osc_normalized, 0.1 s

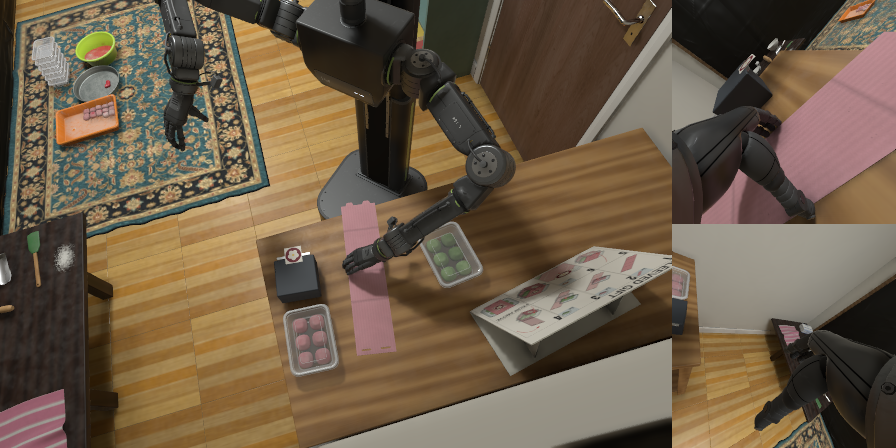R 507 -206 1180, 0 0 -100, 100 0 0, 81, tips 13 -10 103, 18 89 104, 3 90 105, -11 90 102, -24 88 86. L 473 269 807, 2 -1 -100, -62 79 -2, 81, tips 11 19 99, 18 -95 101, 3 -97 102, -11 -93 100, -24 -90 84. Base. Camera 834 541 2049, -31 -30 -90, -54 84 -9

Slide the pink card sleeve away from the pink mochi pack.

[0.000, 0.000, 0.000, 0.000, 0.000, 0.000, -1.00, 0.000, 0.000, 0.000, 0.000, 0.000, 0.000, 0.000, 0.000, 0.000, 0.000, 0.000, 0.000, 0.000, 0.000, 0.000, 0.000, 0.000, 0.000, 0.000, 0.000, 0.000, -1.00, 0.001, 0.016, -0.010, -0.001, -0.019, -0.015, 0.000, -0.018, -0.012, 0.000, -0.022, -0.013, 0.000, -0.016, -0.013, 0.000, 0.000, 0.000]
